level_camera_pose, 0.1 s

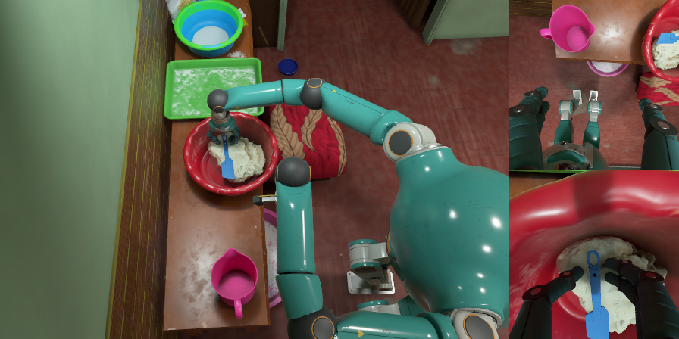R -109 1313 815, 2 100 0, 99 -2 12, 30, tips 0 -24 145, 12 23 146, -12 23 146. L 78 1011 403, 0 100 0, -5 0 100, 126, tips 0 75 145, 12 -74 147, -12 -74 147. Camera 1382, 0 88 47, 100 0 0
R473828454502600500599498512030t500500500i500500500m500500500 L519753351500600500495500600126t500500500i500500500m500500500

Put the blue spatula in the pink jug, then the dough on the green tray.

R473829454502600500599498512023t500504500i500495500m500497501
